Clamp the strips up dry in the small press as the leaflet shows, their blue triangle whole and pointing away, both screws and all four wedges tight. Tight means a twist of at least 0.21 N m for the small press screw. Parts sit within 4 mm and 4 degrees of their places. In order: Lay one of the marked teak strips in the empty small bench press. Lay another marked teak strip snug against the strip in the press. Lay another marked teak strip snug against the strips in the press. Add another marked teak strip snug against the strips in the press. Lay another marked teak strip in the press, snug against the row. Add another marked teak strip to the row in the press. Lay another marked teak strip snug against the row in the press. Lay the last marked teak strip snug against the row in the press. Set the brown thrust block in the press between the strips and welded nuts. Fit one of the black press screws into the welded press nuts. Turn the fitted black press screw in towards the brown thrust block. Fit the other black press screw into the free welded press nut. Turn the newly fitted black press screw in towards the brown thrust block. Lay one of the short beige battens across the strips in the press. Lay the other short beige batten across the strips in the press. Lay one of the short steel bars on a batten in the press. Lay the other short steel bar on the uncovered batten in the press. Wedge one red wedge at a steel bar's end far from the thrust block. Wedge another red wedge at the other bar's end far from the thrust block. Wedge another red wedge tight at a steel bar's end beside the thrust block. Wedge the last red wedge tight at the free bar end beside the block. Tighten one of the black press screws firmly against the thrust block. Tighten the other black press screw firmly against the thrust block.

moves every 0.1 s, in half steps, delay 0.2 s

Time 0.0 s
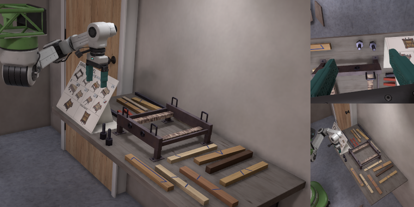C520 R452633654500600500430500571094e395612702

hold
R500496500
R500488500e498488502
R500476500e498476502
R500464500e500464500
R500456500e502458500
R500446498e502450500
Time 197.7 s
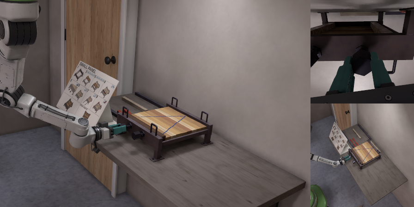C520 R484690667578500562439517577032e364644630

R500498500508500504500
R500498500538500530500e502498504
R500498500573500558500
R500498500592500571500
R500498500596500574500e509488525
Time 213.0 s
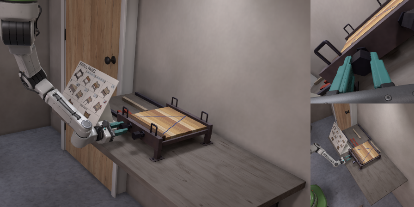C520 R485690669578500562554550432032e382629654

hold
hold
hold
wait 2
R498500498
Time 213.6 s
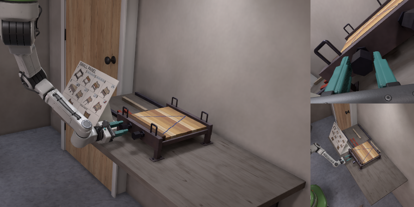C520 R485690669578500562554550432042e382629654

R487500487
R471498476
R468490466492500500500
R476478465484500497500
R486464457470498496500
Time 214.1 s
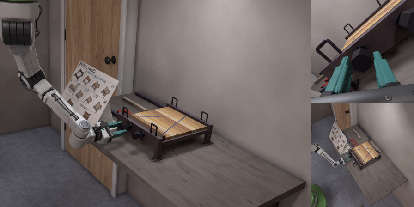C520 R481690666578500562554549432042e378629654

R491454449456496495500
R493448446446494495500
R493448448442492495500
R493450450442488497500
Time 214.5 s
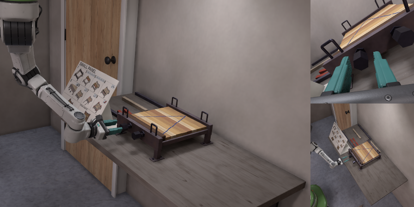C520 R478682656577514562556529423042e371625656

R493452450444486497500
R493452448446484497500e481506489
R491450445448482497500
R493454450458484498500
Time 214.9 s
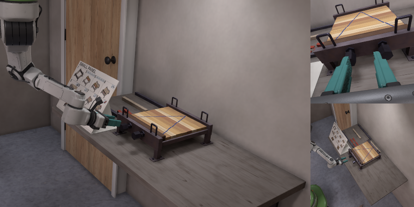C520 R477673647573534559563499422042e368623656

R494462462470488498500
R497478478484494499500
R498492492494498500500
hold
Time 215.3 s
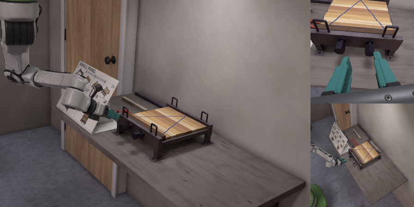C520 R475663636568551553571476434042e366626653

hold
hold
B503500499
B507500497
B511501496
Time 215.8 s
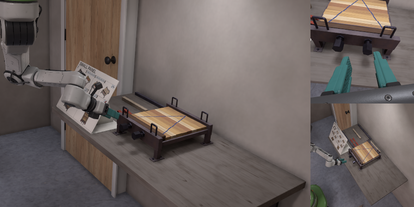C520 R475662635567552553571474435042e367626653

B515501495
B519501493
B523501491
B526501490
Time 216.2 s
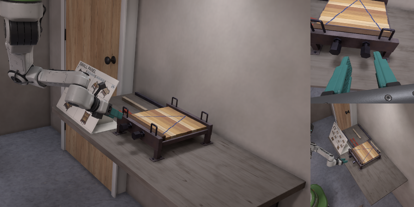C520 R481662637568552552570474434042e373626656

B529501490
B532501488
B535501487
B537501486
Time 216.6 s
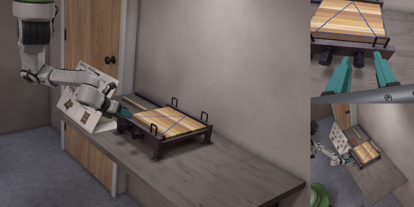C520 R493662640570552550568474432042e387626663

B539501486
B540502485
B541502485
B542501484
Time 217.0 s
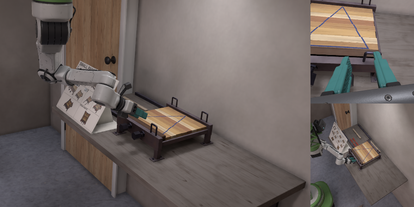C520 R508662643571552547566474429042e401626669

B543501484
B543501484
B542502485
B540502485
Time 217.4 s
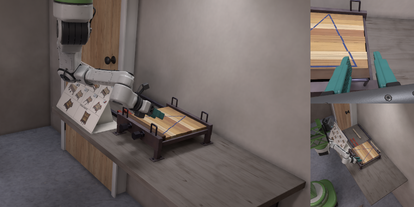C520 R527663646574552543562474426042e421626677

B539501485
B538501486
B536501487
B534501487
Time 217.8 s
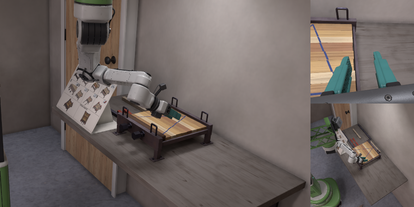C520 R546662648576552540559474423042e442626684

B531501488
B527501490
B524501491
B521501492
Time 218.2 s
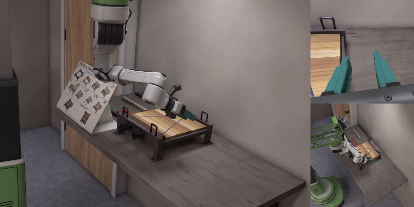C520 R562663648577552537556474421042e459626689

B517501494
B513501495
B509501497
B505500498
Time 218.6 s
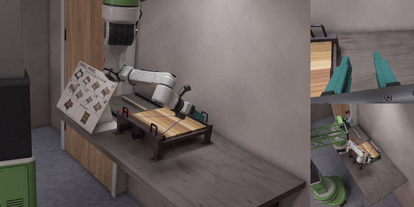C520 R572663649578552535554474420042e471626692

hold
hold
hold
hold
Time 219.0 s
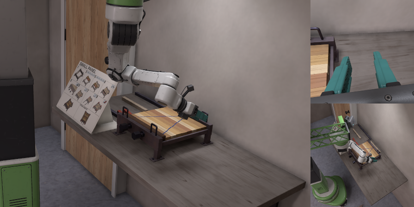C520 R574662649578552535553474419042e473626692

hold
R501496524490496502491
R502490553481490506500
R502486583467480510500
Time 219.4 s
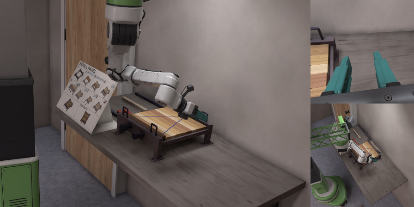C520 R574662650578553534554472420042e472625693

R500482598456472515500e464460525
R500482604450466516500
R499484600450464516500
R500490594452462517500
